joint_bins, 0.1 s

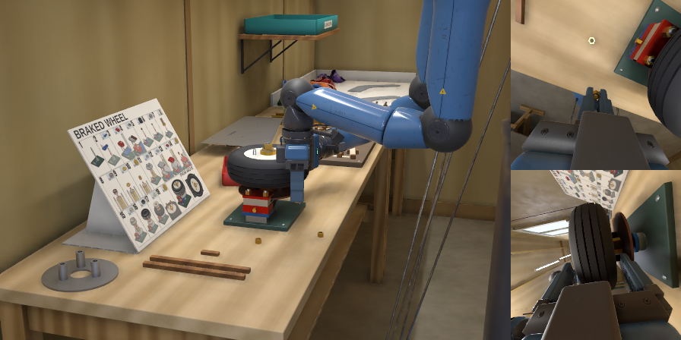R joints 22 -3 68 91 -87 -25, 443 -121 128, 42 91 0, 0 0 -100, 88. L joints -20 -5 108 0 -103 28, 380 107 107, -1 0 -100, 13 -99 0, 12. Torso joints 818. Camera 179 1456 556, 21 -94 -28, -98 -21 -1

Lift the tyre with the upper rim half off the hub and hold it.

128 129 126 128 127 128 130 129 127 117 128 139 107 0 128
